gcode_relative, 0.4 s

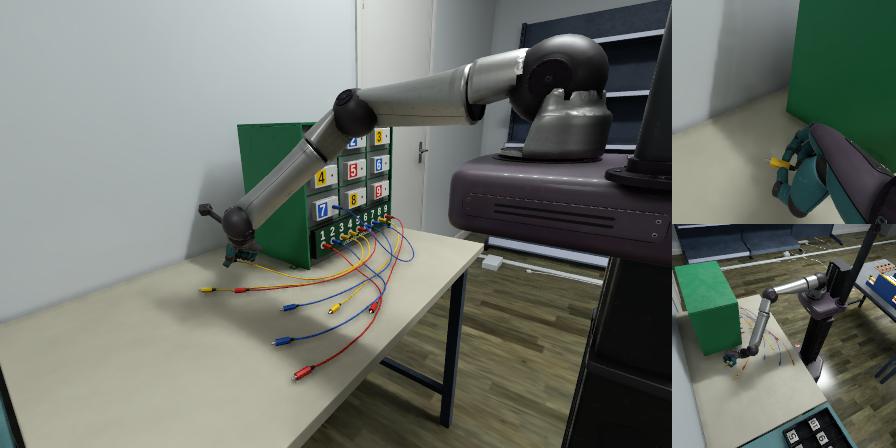R 761 127 41, 48 18 -86, 42 -91 4, 2, tips 18 34 106, 18 57 108, 7 44 63, -10 43 56, -22 42 51. Base. Camera -9 576 418, 61 -73 -31, -77 -63 -3

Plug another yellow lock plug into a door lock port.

G91 G1 X-103.0 Y22.0 Z20.0 A0.1 B0.2 C6.4 S0.0
M100 (thumb) -0.1 2.5 -1.5
M100 (index) 0.6 -1.7 -0.9
M100 (middle) 0.0 1.0 0.1
